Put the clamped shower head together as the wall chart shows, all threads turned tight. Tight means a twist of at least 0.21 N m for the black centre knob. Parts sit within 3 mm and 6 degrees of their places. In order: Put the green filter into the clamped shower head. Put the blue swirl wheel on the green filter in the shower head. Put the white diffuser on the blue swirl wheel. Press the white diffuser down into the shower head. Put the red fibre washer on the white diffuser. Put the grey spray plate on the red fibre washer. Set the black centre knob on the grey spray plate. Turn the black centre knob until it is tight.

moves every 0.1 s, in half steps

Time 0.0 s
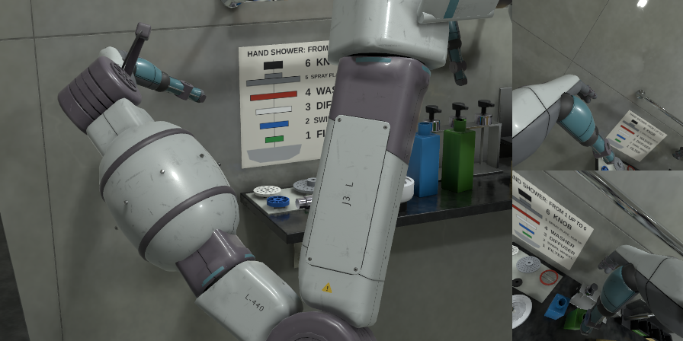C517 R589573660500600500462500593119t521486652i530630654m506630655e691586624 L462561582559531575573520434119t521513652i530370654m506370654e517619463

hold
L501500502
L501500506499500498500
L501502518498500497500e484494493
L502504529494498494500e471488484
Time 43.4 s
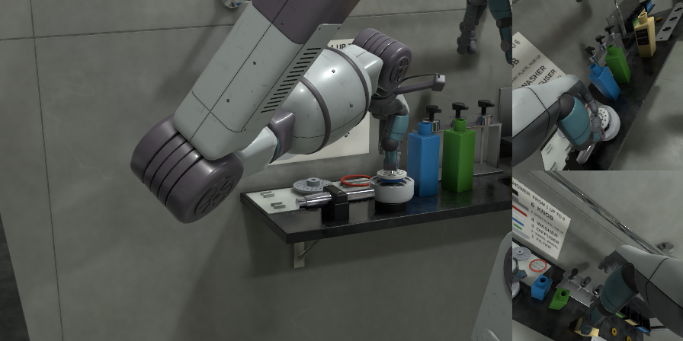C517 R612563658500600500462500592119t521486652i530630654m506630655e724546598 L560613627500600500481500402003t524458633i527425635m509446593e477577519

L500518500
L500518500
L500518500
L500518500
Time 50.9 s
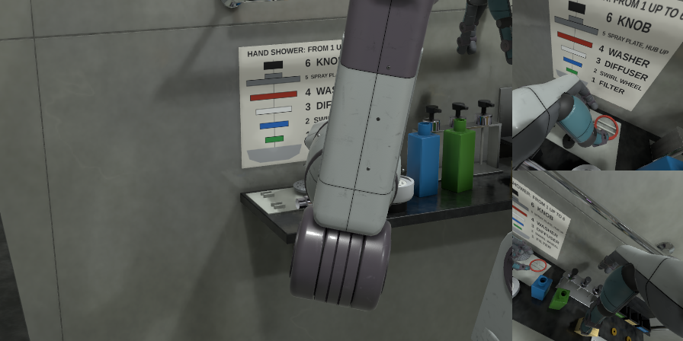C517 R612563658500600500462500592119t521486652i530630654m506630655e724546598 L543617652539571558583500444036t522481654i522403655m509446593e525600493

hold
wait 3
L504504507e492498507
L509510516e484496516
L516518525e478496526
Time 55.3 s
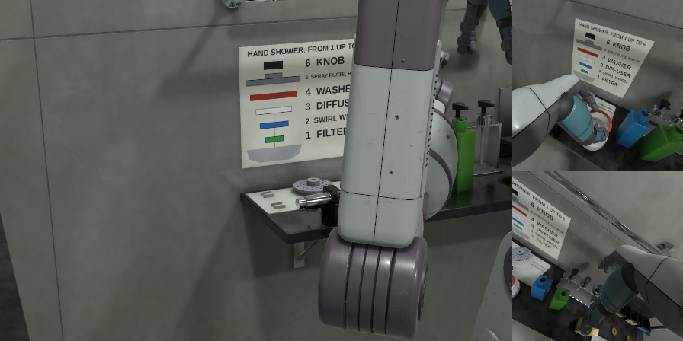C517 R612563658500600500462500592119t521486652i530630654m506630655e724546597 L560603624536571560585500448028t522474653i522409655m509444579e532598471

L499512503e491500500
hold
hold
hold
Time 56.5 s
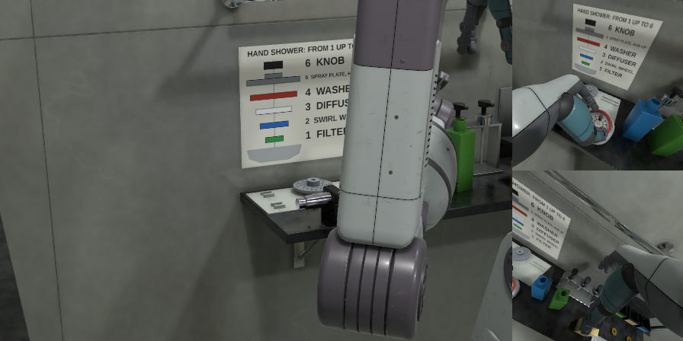C517 R612563658500600500462500592119t521486652i530630654m506630655e724546597 L559613624535575557585500448028t522474653i522409655m509444579e532598471

L501510502
L502504503
L503500505e493502508
L503500505e493502508
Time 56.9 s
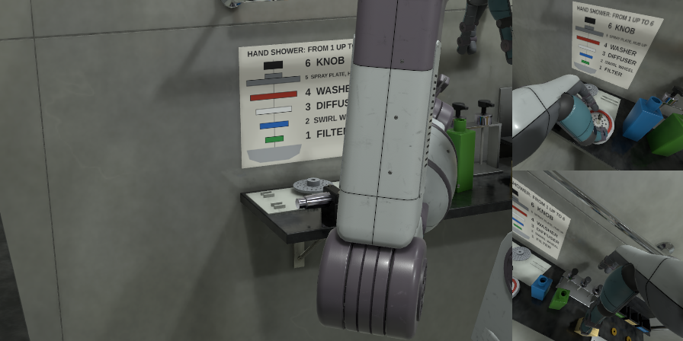C517 R612563658500600500462500592119t521486652i530630654m506630655e724546598 L560614625535575557585500448028t522474653i522409655m509444579e532598471

Lt500496499i501505499m500501503e498500505
Lt500502500i500499500m500502509
Lt499506500i499494500m500500510
Lt499507500i499493500m500500508
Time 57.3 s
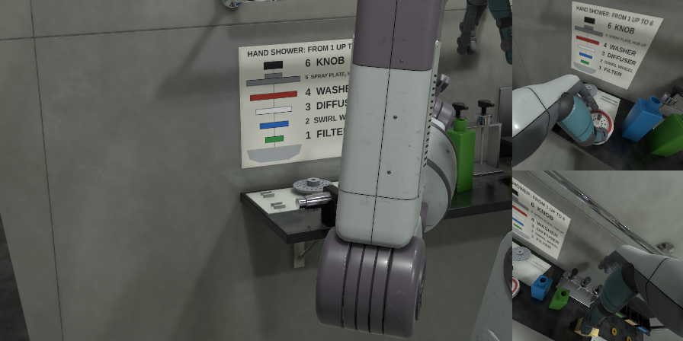C517 R612563658500600500462500592119t521486652i530630654m506630655e724546597 L560614625535575557585500448030t522476653i522407655m509445588e532598472

Lm500500506
Lt499506500m500501504
Lt499507500
hold
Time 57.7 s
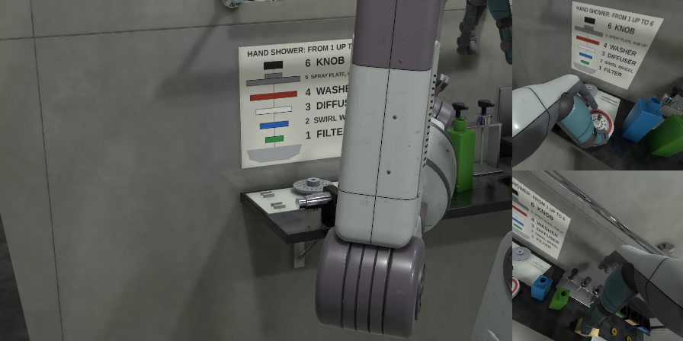C517 R611563658500600500462500592119t521486652i530630654m506630655e724546597 L560614625535575557585500448036t522481653i521403655m509446593e532598472

Lt499506500i500501500
Lt499501500
Lt500498500
Lt500497500
hold
L500492500
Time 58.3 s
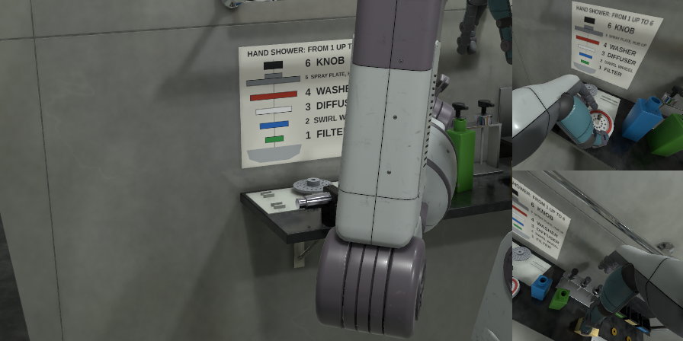C517 R612563658500600500462500592119t521486652i530630654m506630655e724546597 L560614625535575557585500448037t521482653i521403655m509446593e532598472

L500480500
L500460500
L498438501e496504521
L480442509t500503500i500496500
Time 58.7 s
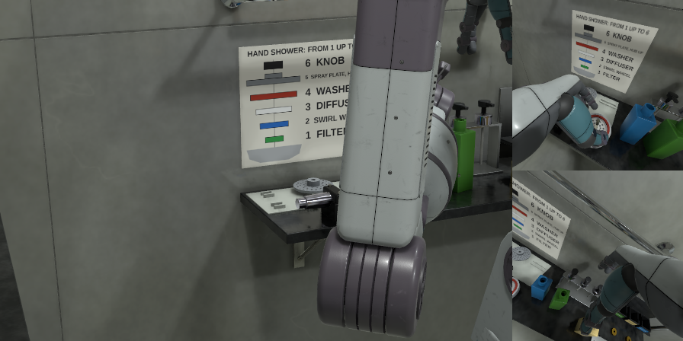C517 R612563658500600500462500592119t521486652i530630654m506630655e724546598 L560607625535575557585500448037t521481653i521403655m509446593e532599473

L452468520502498499500
L423500531502494499500
L409520537502492499500e456496520
L402530541502492499500e450494521
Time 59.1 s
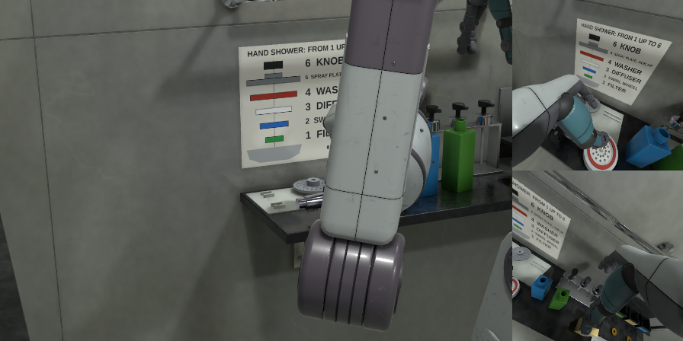C517 R612563658500600500462500592119t521486652i530630654m506630655e724546598 L547604631533574559587500450041t521484653i521400655m509446593e525599478

L401532544503494498500e450492521
L408532540503494498500e458492519
L416528535503494498500e466494517
L434530525502494499500e476496514
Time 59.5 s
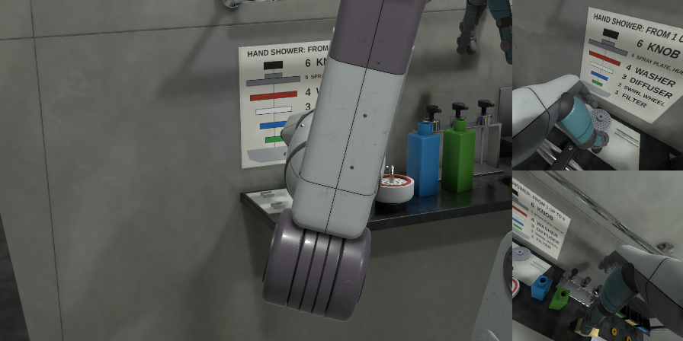C517 R611563658500600500462500592119t521486652i530630654m506630655e724546597 L528611640532572561589500454041t521484653i521400655m509446593e516597482

L453530519e489498509
L475530509500496500500e499500503
L489526504e503500498
L498520501
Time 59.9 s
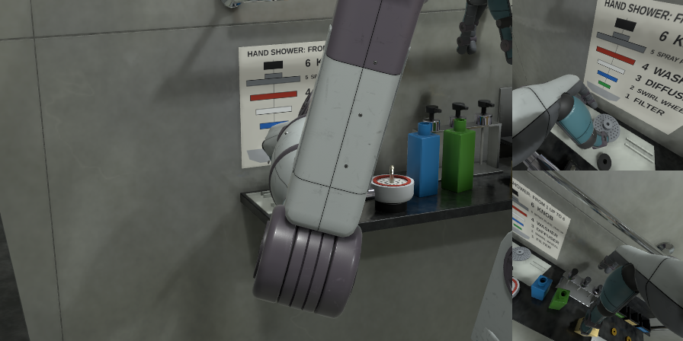C517 R612563658500600500462500592119t521486652i530630654m506630655e724546597 L521617642531572562590499456041t521484653i521400655m509446593e514597483

L501508502
hold
hold
hold
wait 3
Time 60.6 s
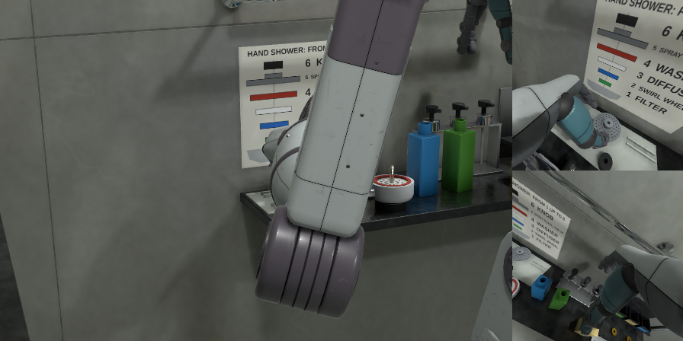C517 R612563658500600500462500592119t521486652i530630654m506630655e724546597 L521618642531572562590500456041t521484653i521400655m509446593e515597483

L504504507
L508510514
L512516525
L513520532
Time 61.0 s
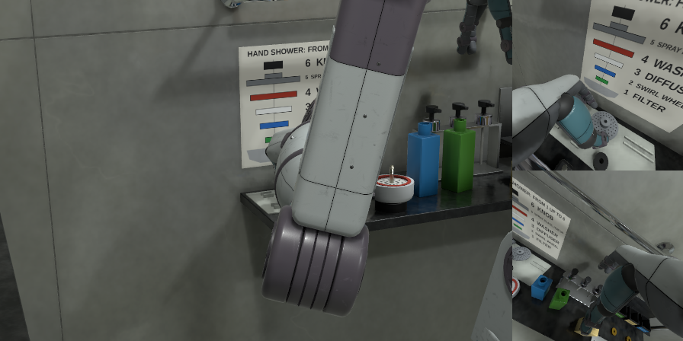C517 R612563658500600500462500592119t521486652i530630654m506630655e724546597 L523620646531572562590499456041t521484653i521400655m509446593e516598486

L512520530
L509520520
L505520509
L502516503503500501500
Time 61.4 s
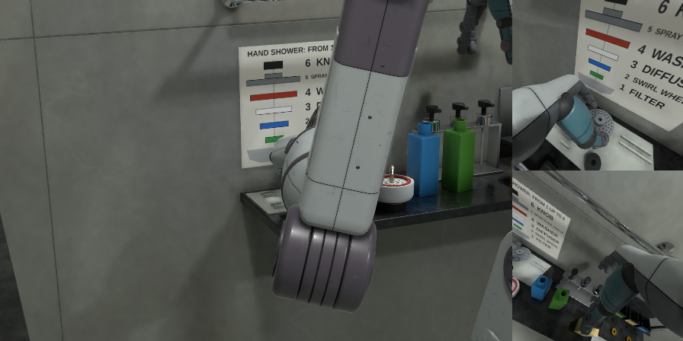C517 R612563658500600500462500592119t521486652i530630654m506630655e724546597 L525624649531572562590500456041t521484653i521400655m509446593e519599490

L500510500
hold
Lt500501500
Lt500497500i500502500
Lt500494500i500505500
Lt500490500i501509500
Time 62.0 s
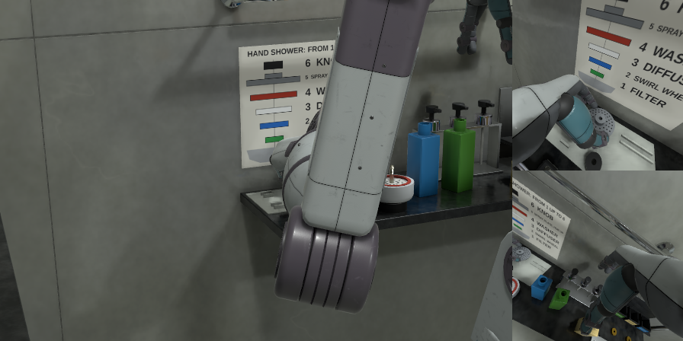C517 R612563658500600500462500592119t521486652i530630654m506630655e724546597 L525625650531571563590500456039t522483653i521401655m509446593e520599489

Lt500499500i500502500
Lt500494499i501506499m500500499
Lt500488498i501512498m500501496
Lt500483498i502516498
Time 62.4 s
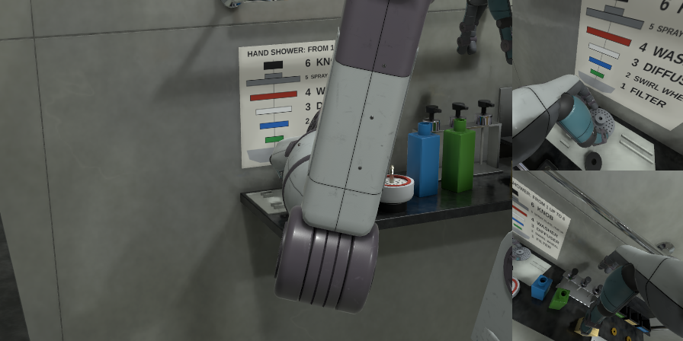C517 R612563658500600500462500592119t521486652i530630654m506630655e724546597 L525625649531571563590500456033t522478653i522405654m509446590e520599489

Lm500500496
Lm500500496
Lm500500496
Lm500500496
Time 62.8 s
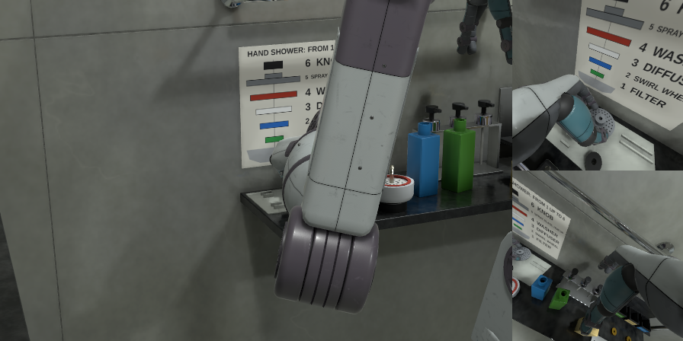C517 R612563658500600500462500592119t521486652i530630654m506630655e724546597 L525625649531571563590500456032t522478653i522405655m509446585e520599489

Lm500500496
L502496499
L503486498m500500496e494498501
L514474492e496500497
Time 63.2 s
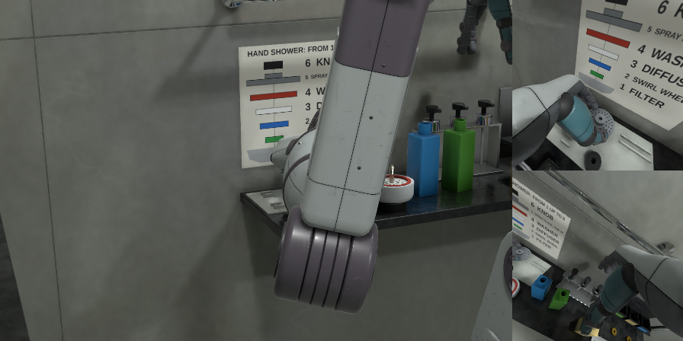C517 R612563658500600500462500592119t521486652i530630654m506630655e724546597 L525623649530571563590500456032t522478653i522405655m509446581e520599489

L526466481
L547460465t501484497m500498498
L563448456500502500500
L573440450e534502467
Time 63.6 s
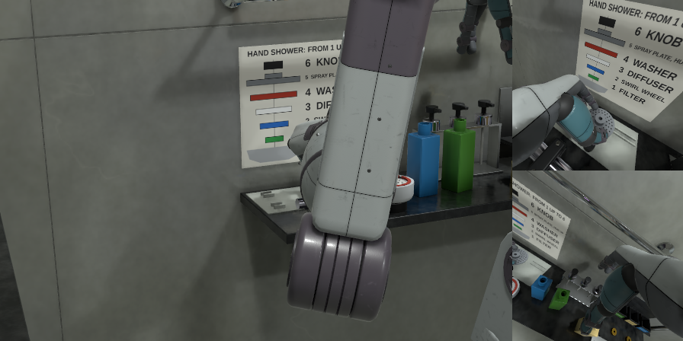C517 R612562658500600500462500592119t521486652i530630654m506630655e724546598 L535614642531572563590500456033t522478653i522405655m509444579e524599485

L576442447e534502467
L570444449500502500500
L563452456
L551460465e516498484
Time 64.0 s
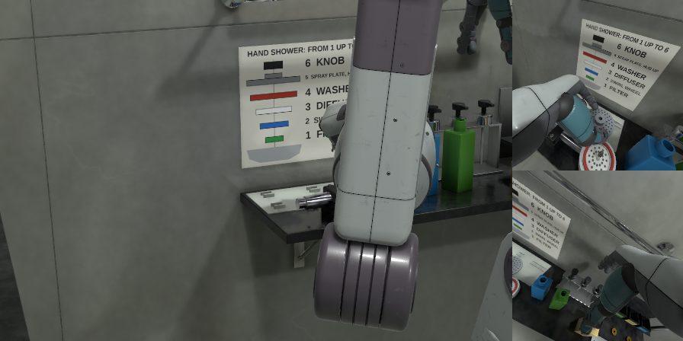C517 R611563658500600500462500592119t521486652i530630654m506630655e724547598 L548603632531571563589500455033t522478653i522405655m509444578e531600478

L540474473e497498490
L524490482
L511506491
L503512498
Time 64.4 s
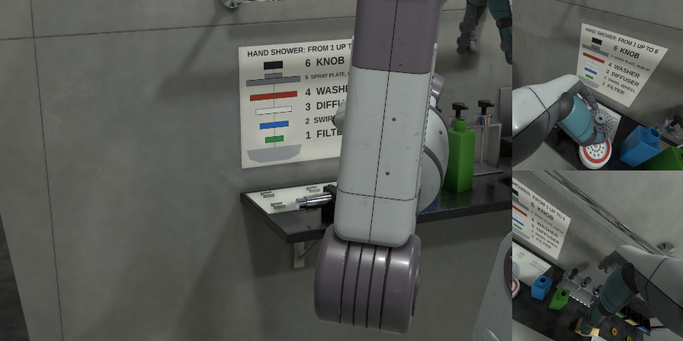C517 R611563658500600500462500592119t521486652i530630654m506630655e724547598 L553602629531572562589500455033t522478653i522405655m509444578e531599476

L501514502
L500510500
L498504501
hold
hold
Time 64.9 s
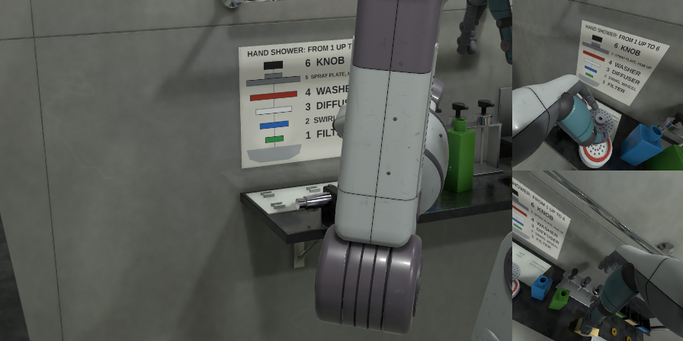C517 R612563658500600500462500592119t521486652i530630654m506630655e724546598 L553603629531572562589500455033t522478653i522405655m509444578e531599476

hold
L508500493
L517502489
L524502482
L528500480e514498483
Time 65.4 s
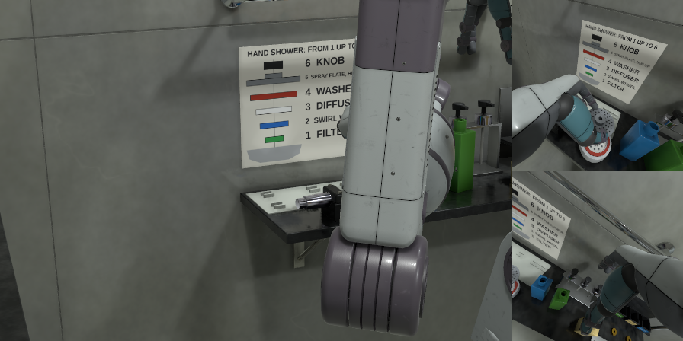C517 R612563658500600500462500592119t521486652i530630654m506630655e724546598 L555603627531572562589500455033t522478653i522405655m509444578e534599474

L526500481
L518502488
L509508495
L502514499
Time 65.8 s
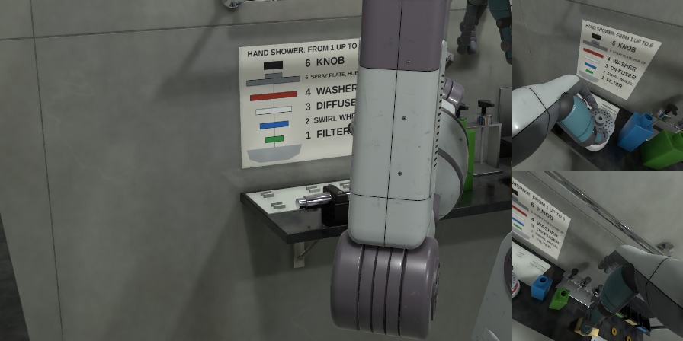C517 R612563658500600500462500592119t521486652i530630654m506630655e724546598 L559604624531572562589500455033t522478653i522405655m509444578e536599471

L500516500
L500514500
L500512500
L500510500
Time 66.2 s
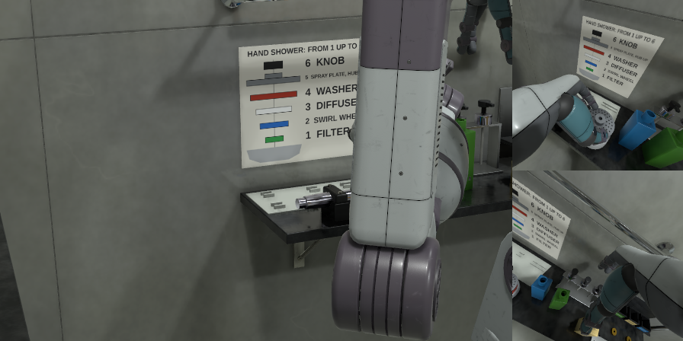C517 R612563658500600500462500592119t521486652i530630654m506630655e724546598 L559607624531572562589500455033t522478653i522405655m509444578e536599470

hold
L500502500
hold
hold
L500508500
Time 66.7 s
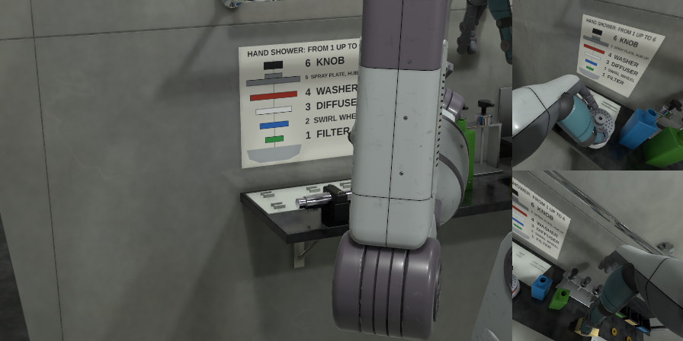C517 R612563658500600500462500592119t521486652i530630654m506630655e724546598 L559608624531572562589500455033t522478653i522405655m509444578e536599470

L500514500
L500522500
L500524500
L500522500e491498496
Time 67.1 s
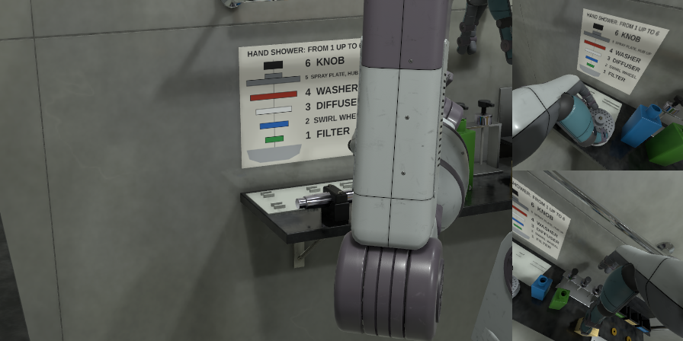C517 R612563658500600500462500592119t521486652i530630654m506630655e724546598 L559612624531572562589500455033t522478653i522405655m509444578e536598469

L500514500t501485497e490498499
L498506501t501490498i501511498m500501503e494498501
Lt500500499i500501499m500502509e502500499
Lt500506500i499495500m500501509
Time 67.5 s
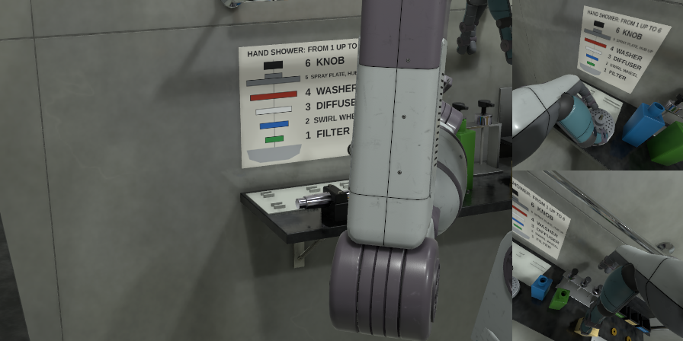C517 R611563658500600500462500592119t521486652i530630654m506630655e724546597 L559614624531572562589500455033t522479653i522405654m509446584e535598469

Lt500507500i499493500m500500508
L500500500t499508500m500500507
Lt500504500
Lt500501500
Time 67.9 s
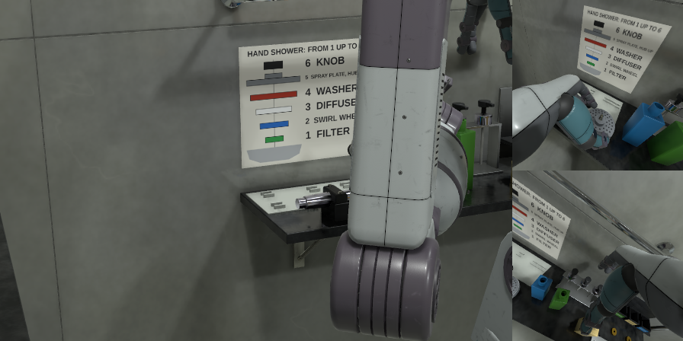C517 R612563658500600500462500592119t521486652i530630654m506630655e724546597 L559614624531572562589500455043t521486653i521399655m509446593e535598469

hold
Lt500499500
Li500501500
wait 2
L500488500
L500478500
L500474500
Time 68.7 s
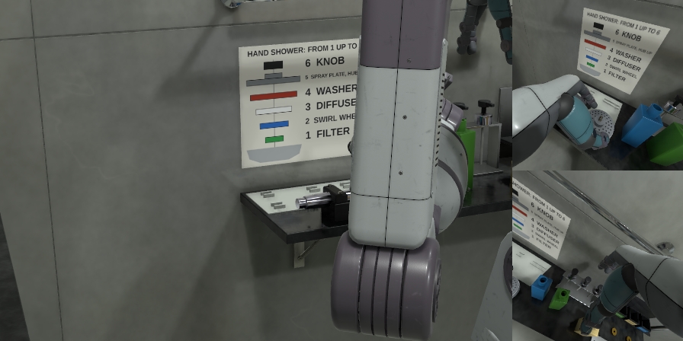C517 R612563658500600500462500592119t521486652i530630654m506630655e724546597 L559612624531572562589500455042t521485653i521400655m509446593e536598469

L500478500
hold
L500494500
hold
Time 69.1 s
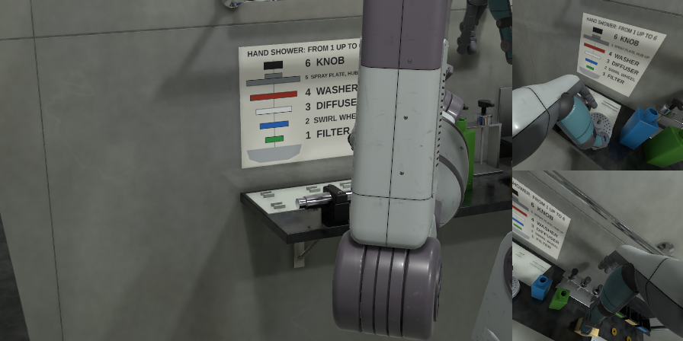C517 R612563658500600500462500592119t521486652i530630654m506630655e724546597 L559609624531572562589500455042t522485653i521400655m509446593e536598470

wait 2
Lt500501500i501498500m500500501
Lt500507501i503491501m499498514
Lt500517501i505482501m498488538
Lt500524499i507476499m499453556
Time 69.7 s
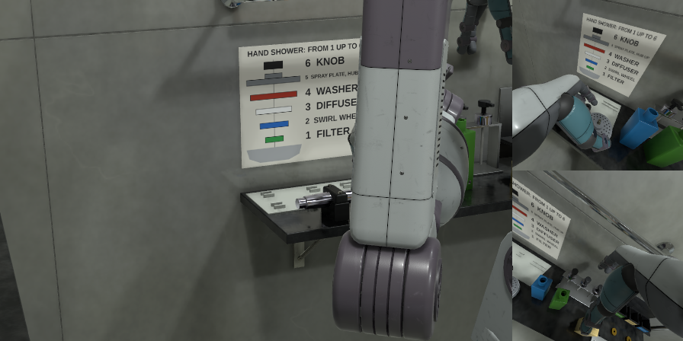C517 R612563658500600500462500592119t521486652i530630654m506630655e724546597 L559609624531572562589500455062t521496654i525386656m507442619e536598470

Lt500522498i508484499m501428546
Li508491499m502445525
Li505494499m502468503
Lm501486499
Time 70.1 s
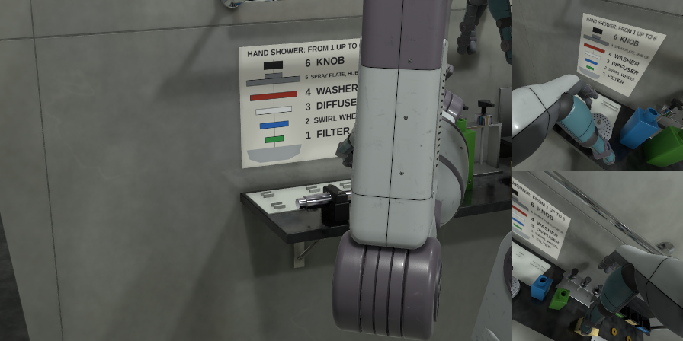C517 R612563658500600500462500592119t521486652i530630654m506630655e724546597 L559609624531572562589500455119t521514652i533371654m509377655e536598470

hold
L500494500
L500484500500502500500
L498478501499506503500t500497501i500504501m500505500
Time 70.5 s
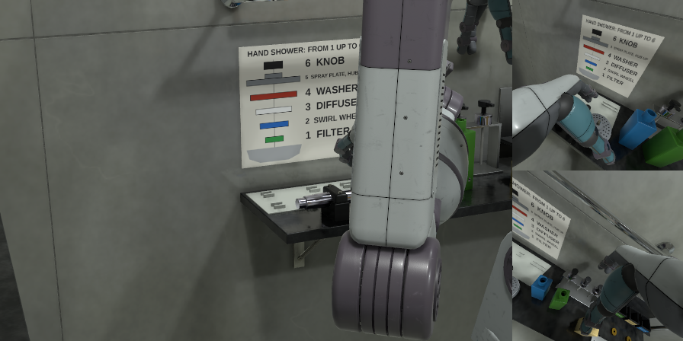C517 R612563658500600500462500592119t521486652i530630654m506630655e724546597 L559606624532572562589500454119t521514652i534370654m509370654e536598470

L493482504499516507500t500493501i500507501m500509500e448498513
L488492507498524513500t500490501i500510500m500512500e417492516
L484498509499532514500t500489501i500510500m500512501e396486519
L484500509499536514500t500490500i500510500m500511500e390480520
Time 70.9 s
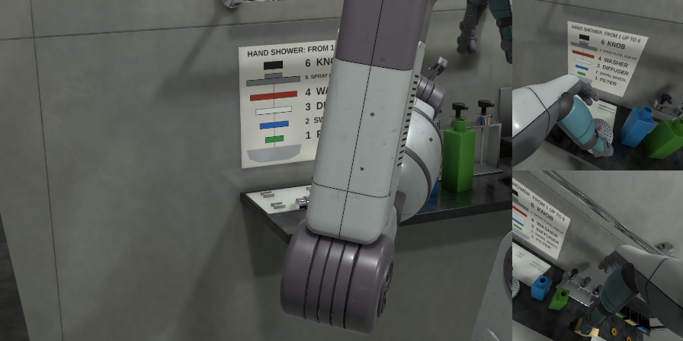C517 R612562658500600500462500592119t521486652i530630654m506630655e724546598 L557605625536575556579507439099t521502653i533382654m509383655e522597473

L483504507497538515500t500489500i500510500m500511500e384474521
L484500509498536517500t500489500i500511500m500511500e385468527
L484500509498536517500t500489500i500511500m500511500
L486504508498538517500t500489500i500511500m500511500
